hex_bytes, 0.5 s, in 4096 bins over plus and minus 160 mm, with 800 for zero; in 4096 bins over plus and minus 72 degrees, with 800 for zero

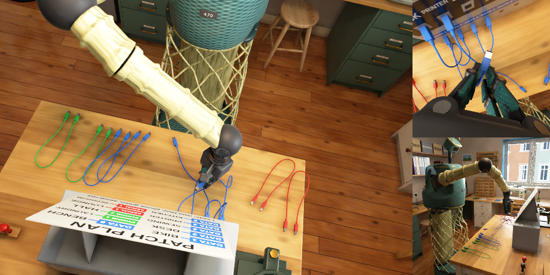R 122 960 396, -8 99 -7, -66 0 75, 13. Base. Camera 1146, 10 86 49, 99 -12 0

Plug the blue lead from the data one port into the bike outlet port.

A657C98D98587FD486FFA800800800
